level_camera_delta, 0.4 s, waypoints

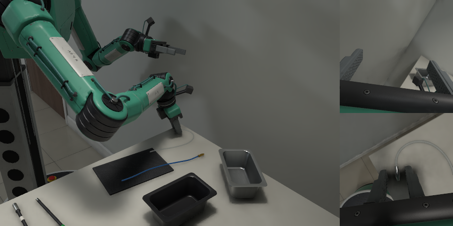R 48 644 1032, 31 94 12, 39 -1 -92, 30. L 44 391 1177, 92 7 -40, -36 -28 -89, 110. Camera 659, 2 49 87, 100 -3 0

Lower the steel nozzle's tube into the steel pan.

R500500499500500500470 L500500500500500500500
